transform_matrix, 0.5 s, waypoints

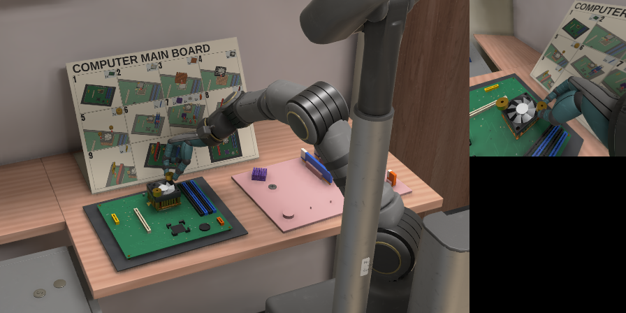R 535 246 941, -21 46 -87, 91 41 0, 4, tips 10 27 104, 14 50 105, 6 38 53. Base. Camera -779 674 1831, 78 -34 -52, -40 -92 1
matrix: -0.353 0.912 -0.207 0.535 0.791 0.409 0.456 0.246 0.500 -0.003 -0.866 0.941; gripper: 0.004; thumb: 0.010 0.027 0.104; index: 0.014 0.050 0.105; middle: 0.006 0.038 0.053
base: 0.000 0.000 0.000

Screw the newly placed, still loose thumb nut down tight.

matrix: 0.013 1.000 0.003 0.533 0.866 -0.013 0.500 0.248 0.500 -0.004 -0.866 0.941; gripper: 0.000; thumb: 0.020 0.062 0.086; index: 0.021 0.017 0.085
